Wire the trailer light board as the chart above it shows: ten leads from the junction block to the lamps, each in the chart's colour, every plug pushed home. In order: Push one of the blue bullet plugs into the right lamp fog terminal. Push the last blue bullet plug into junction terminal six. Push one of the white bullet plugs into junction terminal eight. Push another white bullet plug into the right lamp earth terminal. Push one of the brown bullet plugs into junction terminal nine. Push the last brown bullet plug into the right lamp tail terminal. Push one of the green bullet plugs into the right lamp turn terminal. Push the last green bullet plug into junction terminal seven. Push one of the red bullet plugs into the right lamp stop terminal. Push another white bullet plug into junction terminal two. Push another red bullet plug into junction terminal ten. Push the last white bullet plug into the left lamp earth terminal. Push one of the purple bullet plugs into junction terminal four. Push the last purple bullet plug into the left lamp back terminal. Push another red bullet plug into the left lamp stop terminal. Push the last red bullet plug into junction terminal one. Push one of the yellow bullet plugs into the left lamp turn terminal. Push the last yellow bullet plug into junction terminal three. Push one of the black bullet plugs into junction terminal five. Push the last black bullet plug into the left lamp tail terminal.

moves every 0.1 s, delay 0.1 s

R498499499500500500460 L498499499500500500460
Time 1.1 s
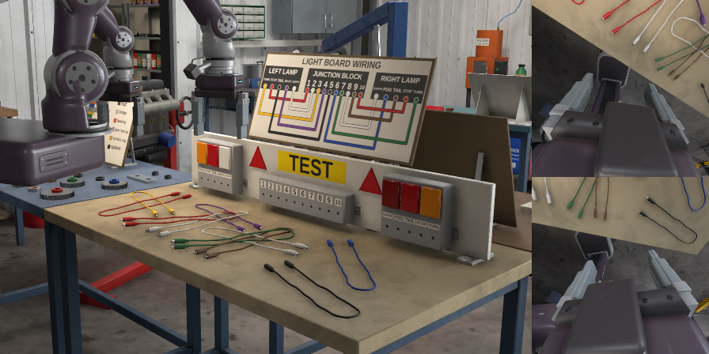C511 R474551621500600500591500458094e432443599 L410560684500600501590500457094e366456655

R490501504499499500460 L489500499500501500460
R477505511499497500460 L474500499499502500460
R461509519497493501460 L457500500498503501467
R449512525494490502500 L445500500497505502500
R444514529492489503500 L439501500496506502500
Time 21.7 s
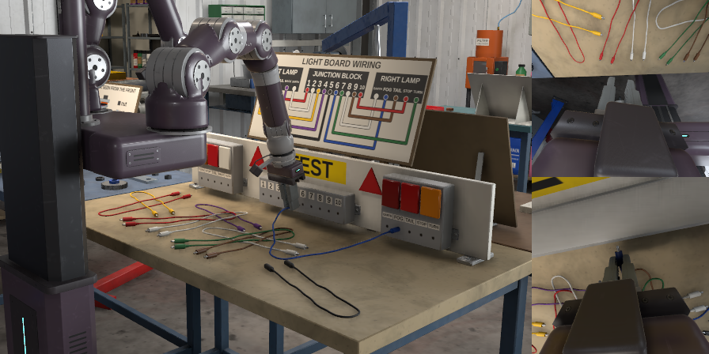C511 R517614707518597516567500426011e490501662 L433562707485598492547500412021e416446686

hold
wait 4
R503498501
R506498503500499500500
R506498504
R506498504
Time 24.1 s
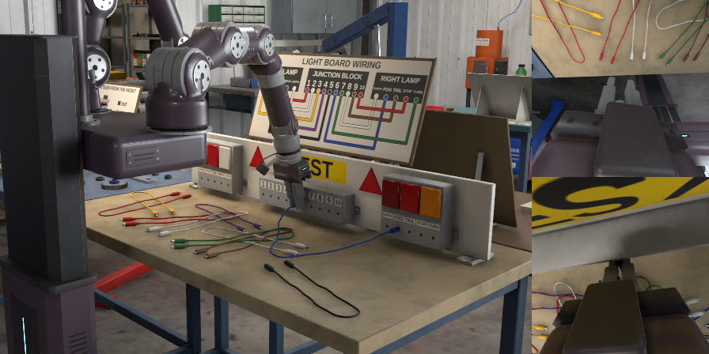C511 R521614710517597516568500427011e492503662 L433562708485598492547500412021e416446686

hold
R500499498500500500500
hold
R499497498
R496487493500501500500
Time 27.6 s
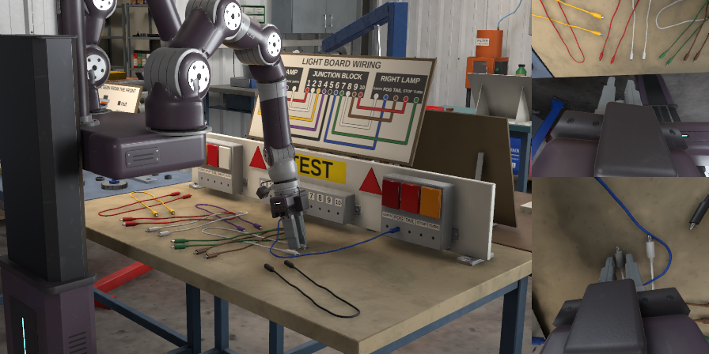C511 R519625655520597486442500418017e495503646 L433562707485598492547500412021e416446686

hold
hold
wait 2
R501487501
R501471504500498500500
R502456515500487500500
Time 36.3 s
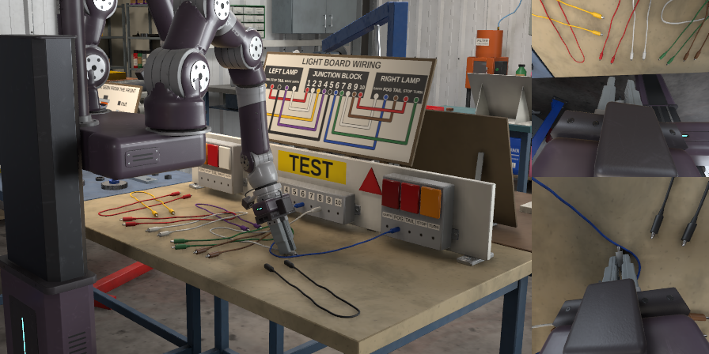C511 R512624643532591475439500421011e484505641 L433562707485598492547500412021e416446686

hold
R503488499
R507472500500499500500
R518458502500490500500
R530454503499479500500
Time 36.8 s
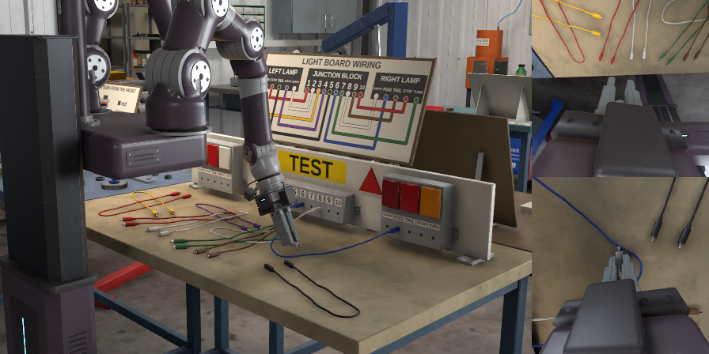C511 R515617644533592477441501419011e485500640 L433562708484598492547500412021e416446686

R541461504499469500500
R549473505499461499500
R552486506499457499500
R551494506500455499500
R550501507500455499500
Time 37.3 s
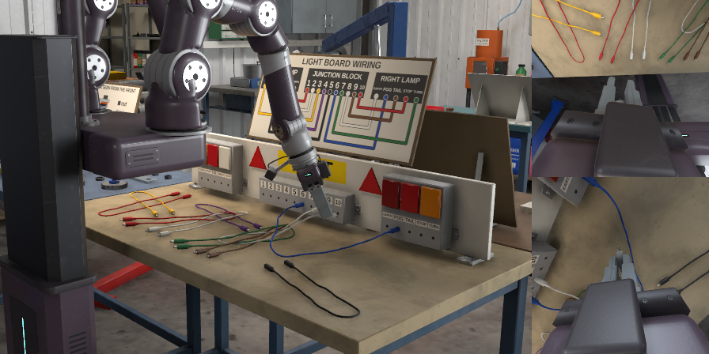C511 R538603647540592500502500400011e492487628 L433562707485598492547500412021e416446686

R550506507501457499500
R548514509501462499500
R542519510501469499500
R530519510500480499500
R517515508500490499500
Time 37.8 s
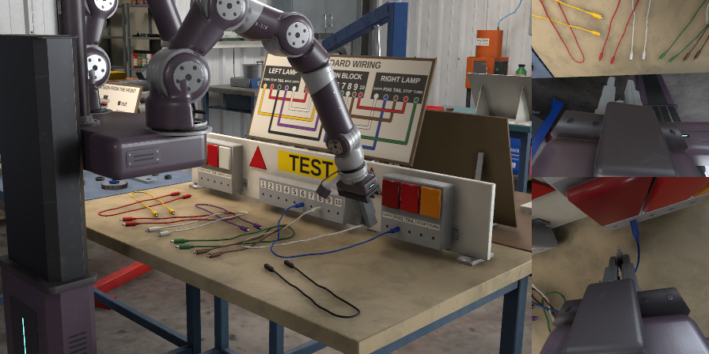C511 R562610652530592526564501423011e510497620 L433562707485598492547500412021e416446686

R506508504
R501501501
hold
hold
hold
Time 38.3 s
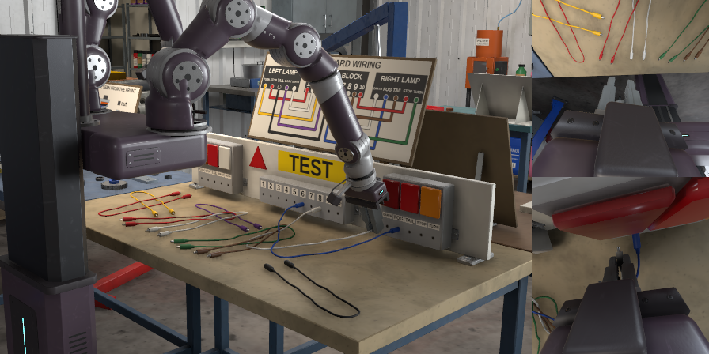C511 R565613654530591527568500426011e514502620 L433562707485598492547500412021e416446686

hold
hold
R498499500
hold
R499499500
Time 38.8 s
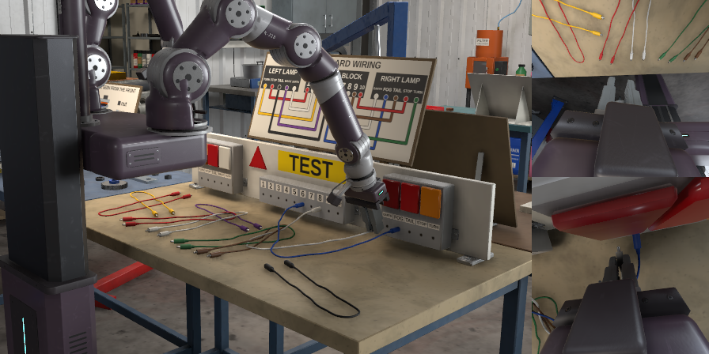C511 R565613654530591527568500426011e514503620 L433562707485598492547500412021e416446686

hold
hold
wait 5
R504498503
R508497506
R507498507
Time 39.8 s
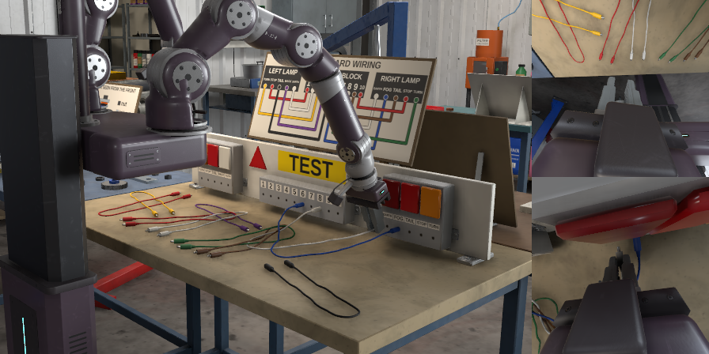C511 R567613655530592527568500426011e515503621 L433562707485598492547500412021e416446686

R506498506501500499500
R506498506
R507497507
R509495508
R511494509
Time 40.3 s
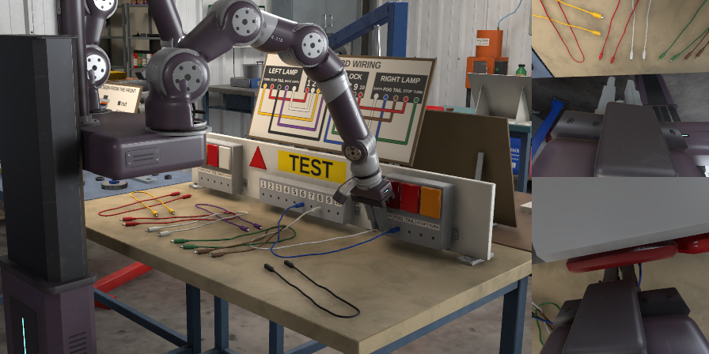C511 R569613657529592527567500426011e518503624 L433562707485598492547500412021e416446686

R511497509
R510501508
R507502506
R506500505
R503499502
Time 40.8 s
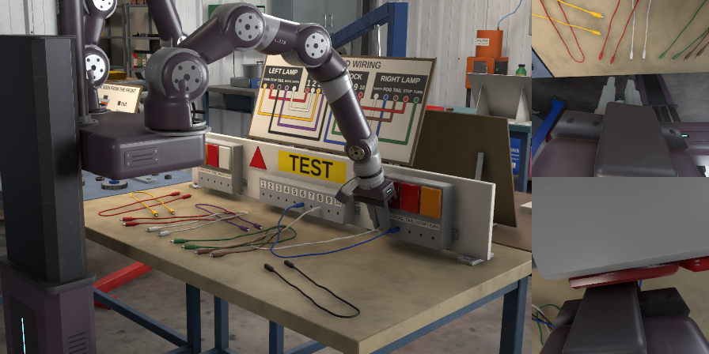C511 R570613658529592527568500426011e520503625 L433561707485599492547500412021e416446686

R499497499
R498497499
R498497499
hold
hold
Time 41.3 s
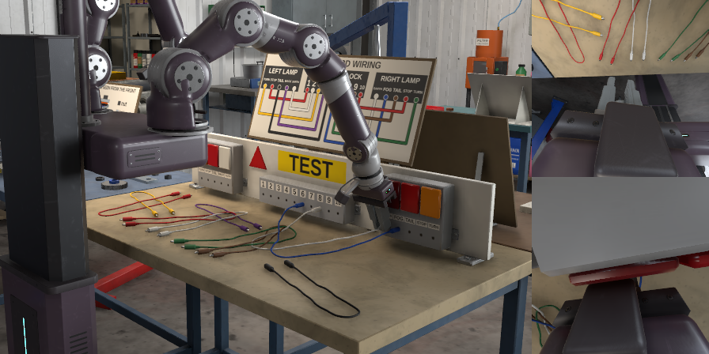C511 R570613658530591528568500426011e518503624 L433562707484598492547500412021e416446686

R498497499500500500510
hold
hold
hold
hold
hold
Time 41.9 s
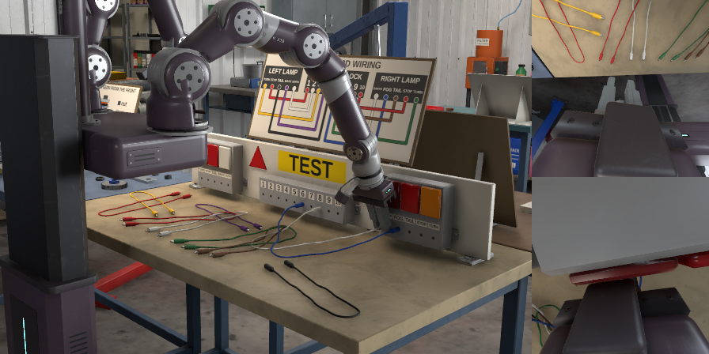C511 R570613658530591528568500426011e518503624 L433562707485598492547500412021e416446686

R498496499
R493487498500499500500
R486476498499495500500e489477495
R476472500497481502500e488475494
R469475502495465504500e494476495 Le501501501
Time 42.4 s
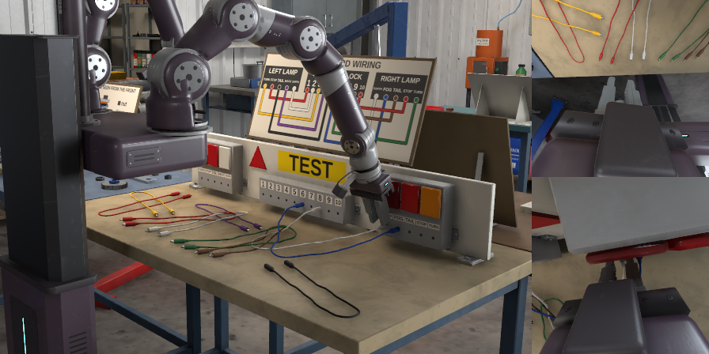C511 R568608658529591528570500428021e515498623 L433562707484598492547500412021e416446686

R467482503493457504500
R468488504493455503500
R468491505493454502500
R467493504494454501500
R467495503495455501500
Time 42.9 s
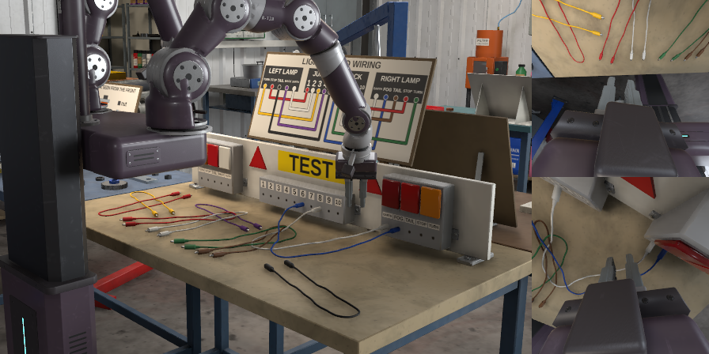C511 R552599660503595530600499493021e513488622 L433562707484598492547500412021e416446686

R466496502497454500500
R466497500498454500500
R465498499499454500500
R463499498499454501500
R463500498500456501500
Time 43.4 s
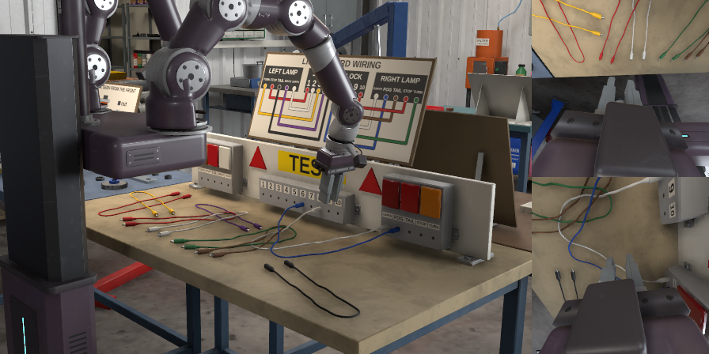C511 R535597661483597518572499570021e509486627 L433562707485598492547500412021e416446686

R464501497500460500500
R465501495500465500500e484499508 Le501500500
R464501494500467500500e483498509
R460503492500468501500e488490516 Le500501500
R452505490500470501500e487488520 Le499503499
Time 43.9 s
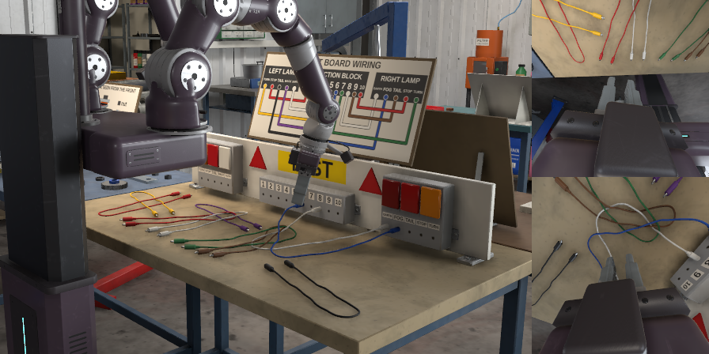C511 R514598659476597501502500600021e500483634 L433562707485598492547500412021e416446687

R445507488500473501500
R441508486500482500500
R440509485500492501500
R443510484500498501500
R447511485
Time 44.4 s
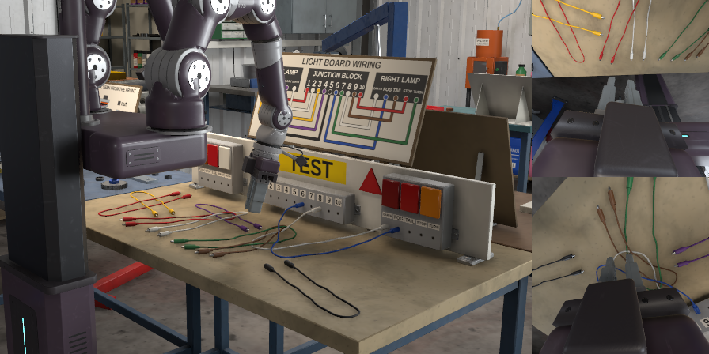C511 R485603652476597492468500595021e486480640 L433562707484598492547500412021e416446686

R453512486500501500500
R460513487
R470512490
R480510494
R490505497
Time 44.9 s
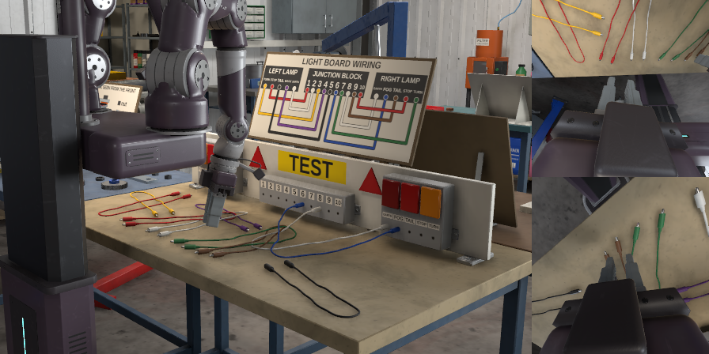C511 R465609646477597491467501594021e475484641 L433562707485598492547500412021e416446686

R497501498501501500500
hold
hold
R501511499500498500500
R503522498500496500500
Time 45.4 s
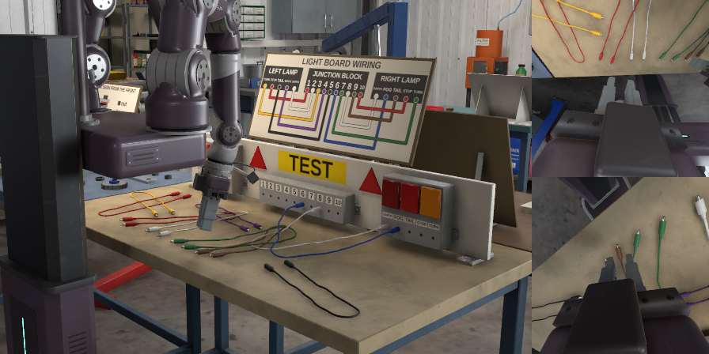C511 R463610645477597492468500595021e473485640 L433562707485598492547500412021e416446686

R503527498500496500500
R502526498
R501520499501499500500
R500514499
R500508500
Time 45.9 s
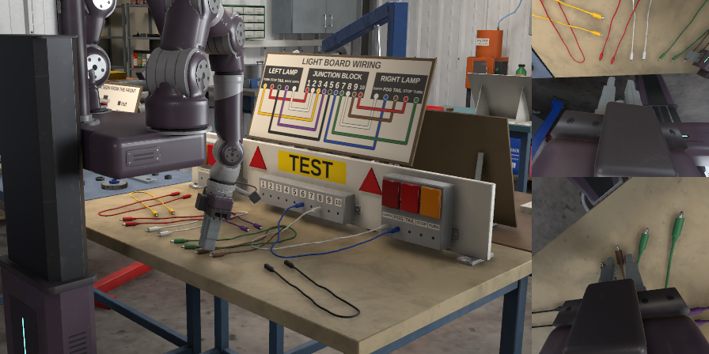C511 R464623644477597491463500593021e475498643 L433562708485598492547500412021e416446686

R499504499
R499501499500500500500
hold
hold
hold
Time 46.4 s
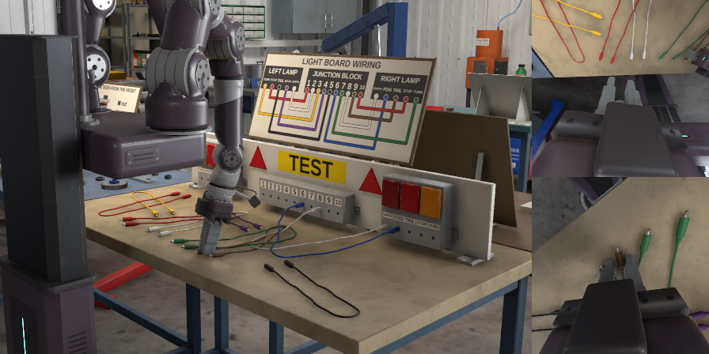C511 R464625644477597491463500593021e475500643 L433562707485598492547500412021e416446686

hold
R500500499500500500479
hold
hold
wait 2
R502485501
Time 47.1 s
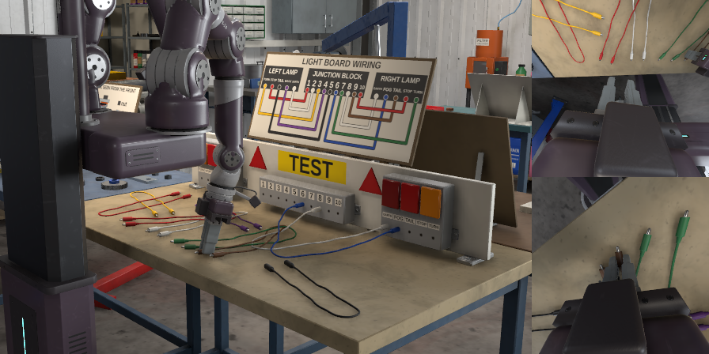C511 R464625644477597490463500593011e475500643 L433562707485598492547500412021e416446686

R506470504501503500500
R514462508500518500500
R522463512499534500500
R526470515499543501500
R527478516500545501500
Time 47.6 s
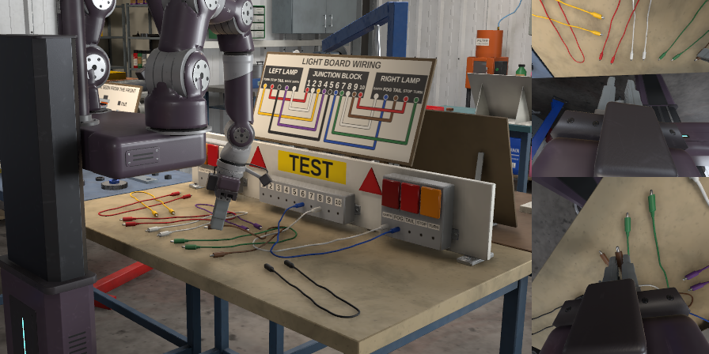C511 R471609649476597499495500600011e479486640 L433562707485598492547500412021e416446686

R526484516500546500500
R525487515500547500500
R524490514500546500500e504494489
R524492514500546499500e500496490
R524493515500546499500e497497493 Le499501498
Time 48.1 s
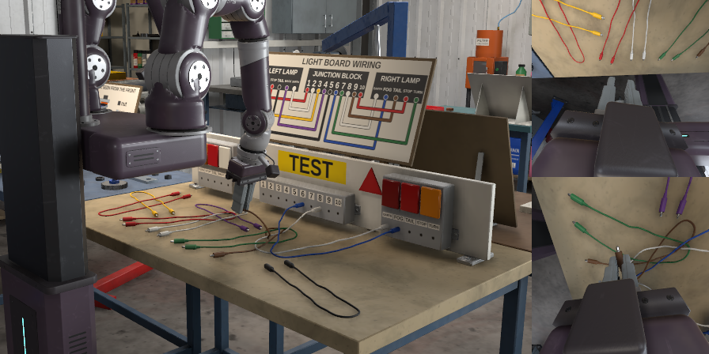C511 R484602657482597518572500569011e485479634 L433562707485598492547500412021e416446686

R524494514500546500500
R524496514500545500500
R524498514500545500500
R525498516501546499500
R527499517501545499500
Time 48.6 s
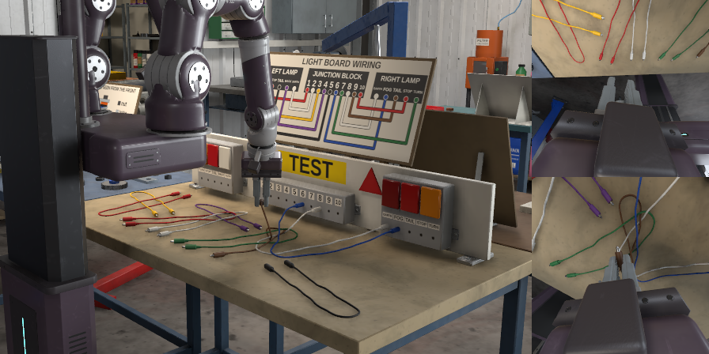C511 R498600666502597524600501491011e485478633 L433562707485598492547500412021e415447686

R530501519500545499500
R534503521500543500500
R535505522500531500500
R535507521500517499500
R531508519
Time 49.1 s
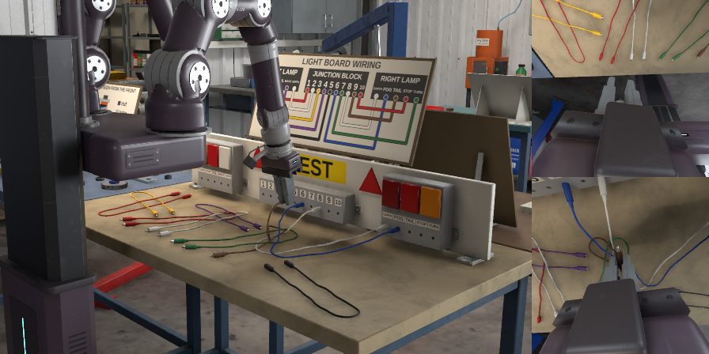C511 R515603676517597517570500428011e489482642 L433562708485598492547500412021e415447686

R527508517501501499500
R523508515
R521509513
R519511512
R517512512
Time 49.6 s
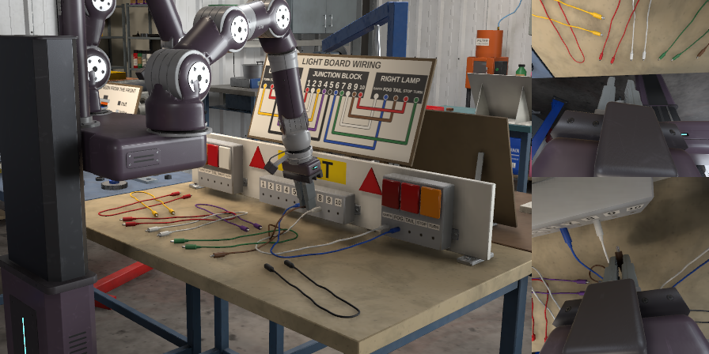C511 R527608684518597516567500426011e499488651 L433562707485598492547500412021e415447685

R515513511
R512512509
R507507504
hold
R500499500
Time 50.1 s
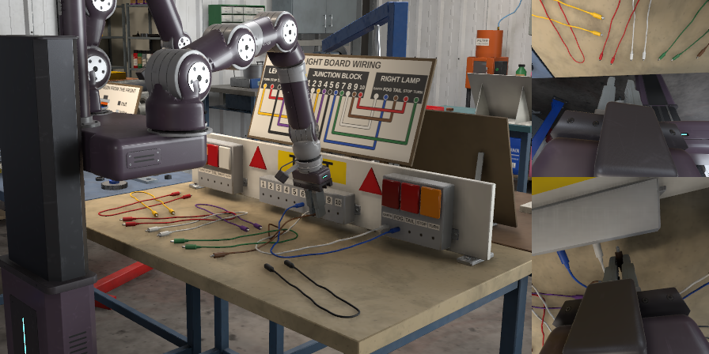C511 R533614689518597517567500426011e504496654 L433562707485598492547500412021e415447685

hold
hold
hold
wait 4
R503498502
R506498505
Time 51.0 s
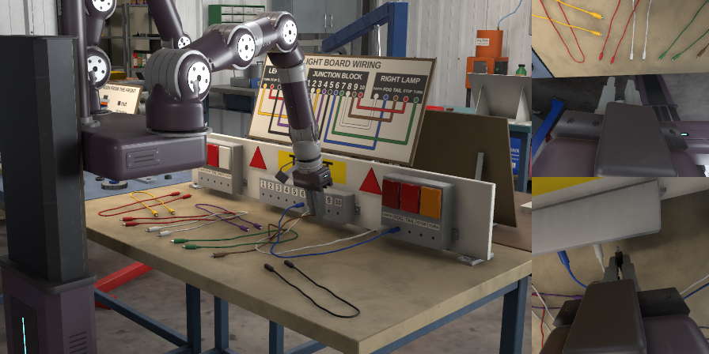C511 R533614689518597517568500426011e504496654 L433562707485598492547500412021e415447685

R506498505
R505499505
R506499506
R508498507
R510496508
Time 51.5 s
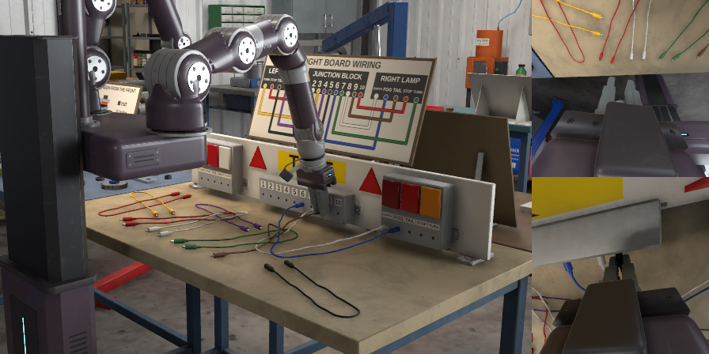C511 R536614692518597516568500426011e504498654 L433562707485598492547500412021e415447685

R511495509
R511497509
R511501509
R510502508
R508501506
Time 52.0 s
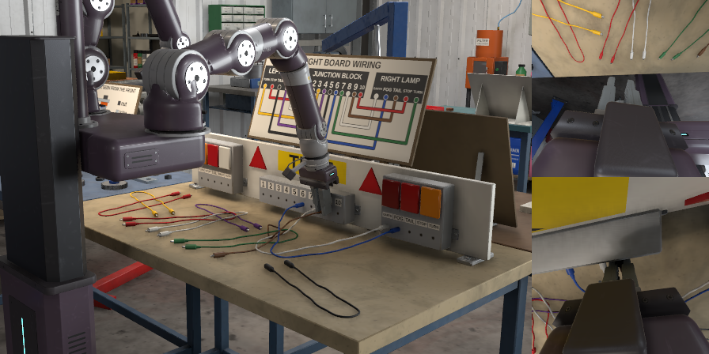C511 R537614693516597515568500426012e505500654 L432561707485599492547500412021e415447686

R504500503502500498500
R500498499
hold
R500497499
R500497499
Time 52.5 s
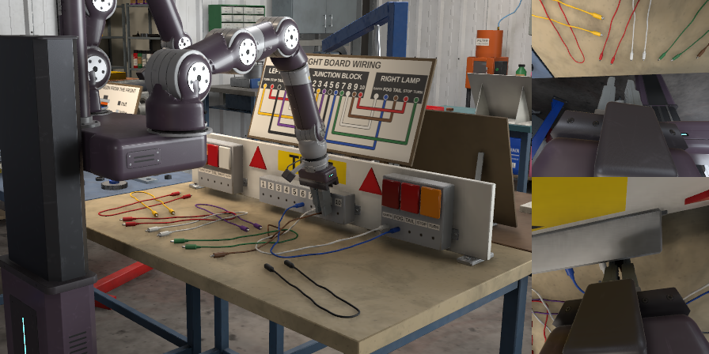C511 R537614693518597517568500427011e505499654 L433562708484598492547500412021e415447686

hold
R500497499500500499510
hold
hold
hold
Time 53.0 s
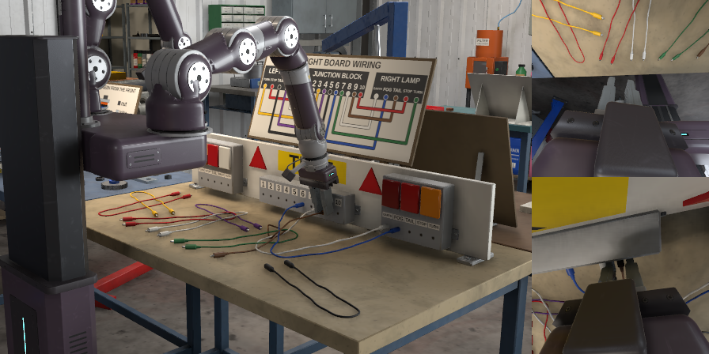C511 R538613693519597517568499427021e504498654 L433562707485598492547500412021e415447685

R498498498
R492489493
R484479486500498500500
R474477477501489500500
R465482469500479500500
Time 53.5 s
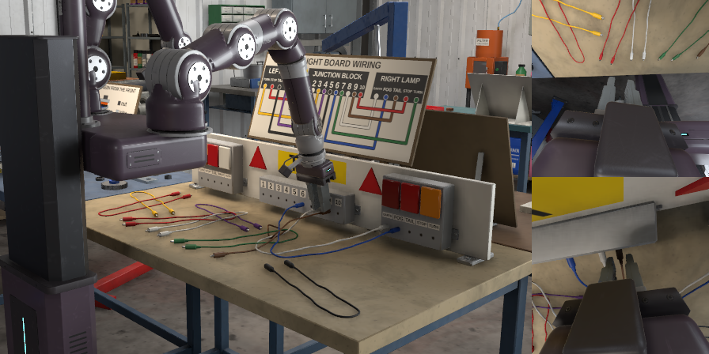C511 R535609690519597517569499427021e503492653 L433562708485598492547500412021e415447685

R460489464500472500500
R456495462501468500500
R453500460502463500500
R453501459502459500500
R455501462502456500500
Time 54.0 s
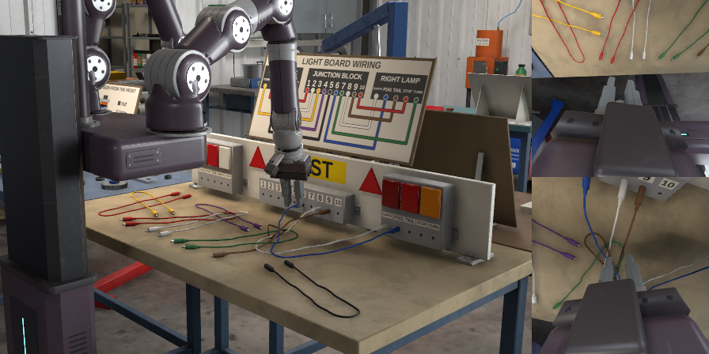C511 R515604673509596526596499471021e501480647 L433562707485598492547500412021e415447686

R459501465502455501500
R463502469503455501500
R467502472503455502500
R470501475502455502500
R473501477502455502500
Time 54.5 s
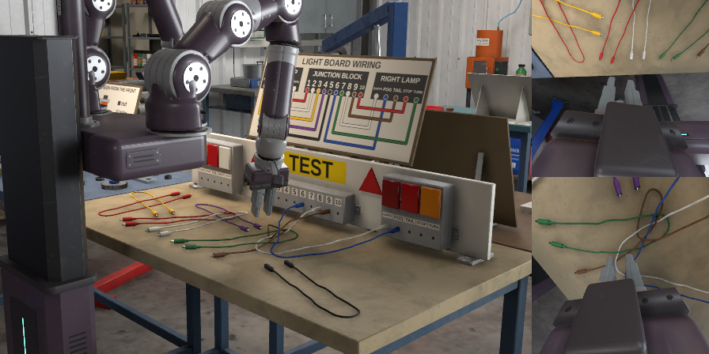C511 R494604656485595529587499549021e506480641 L433562707485598492547500412021e415447686

R474501479501455503500
R476501480501455503500
R477502482501455503500
R478503483500456503500
R480505485500456503500
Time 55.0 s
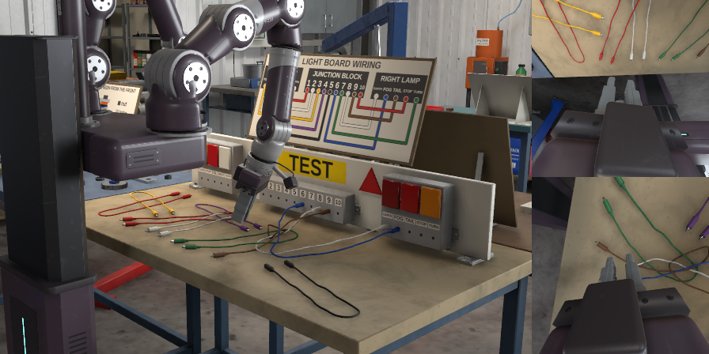C511 R482605645464593509523500597021e507482643 L433562707485598492547500412021e415447686

R481507486500458502500
R483509489500467501500
R487510492499479501500
R493507495499490501500
hold
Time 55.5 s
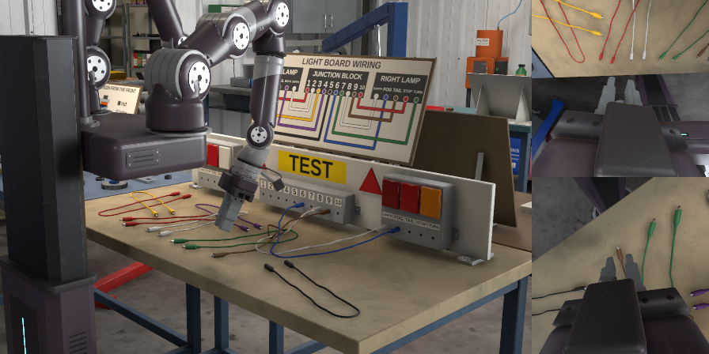C511 R473609639463591484460500592021e499487653 L433562707485598492547500412021e415447686

hold
hold
R499499499
hold
R499505499
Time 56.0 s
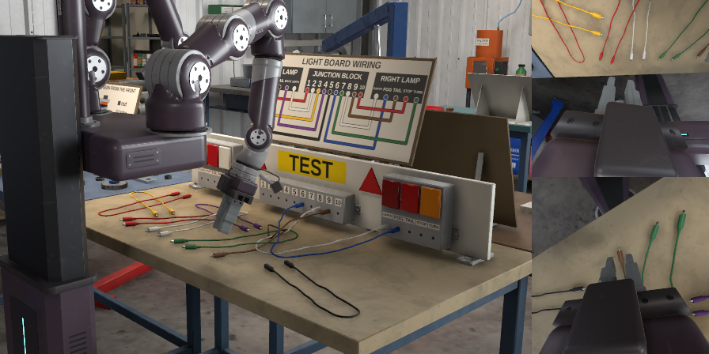C511 R473610639463591483458500591021e498488654 L433562707485598492547500412021e415447686

R500515498501498499500
R501523497501497499500
R501527498500498500500
R501524499500499500500
R501517500
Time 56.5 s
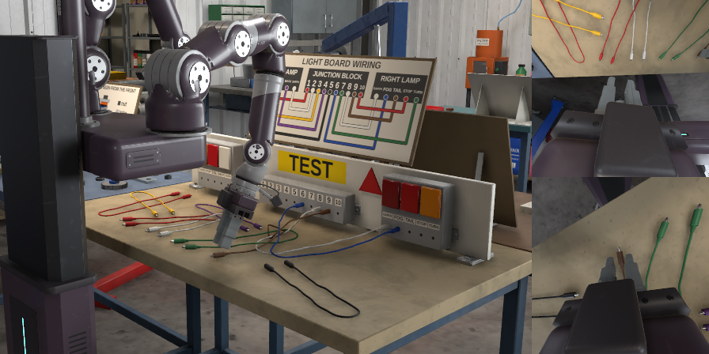C511 R473620638463591481455500589021e500497656 L433562707485598492547500412021e415447686

R500510500
R500506499
R500503499
hold
R500502500500500500479
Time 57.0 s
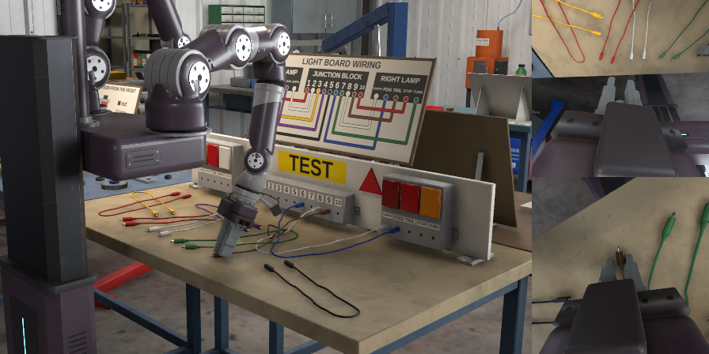C511 R473624638464591482455500589021e500503657 L433562707485598492547500412021e415447686

hold
hold
hold
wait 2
R503488500
R508473500501502500500
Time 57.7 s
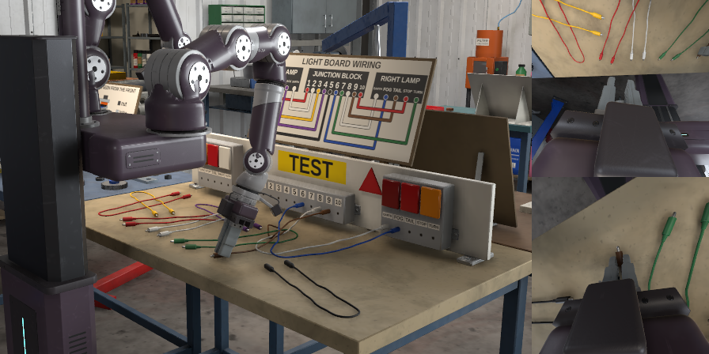C511 R473624638464591481455500589011e500503657 L433562707485598492547500412021e415447686

R521462499500512500500
R534459498500523500500
R545464497499532501500
R551472497499537501500
R554479498499541500500
